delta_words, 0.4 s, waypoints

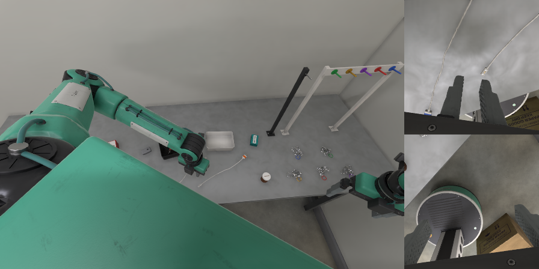R 433 532 130, 0 100 1, 87 1 -49, 110. L -32 703 295, 0 100 0, 89 0 -47, 22. Head 29 55. Camera 801, 0 82 57, 100 0 0

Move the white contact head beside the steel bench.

R right 1 L right 20 down 59 near 25 cw 20
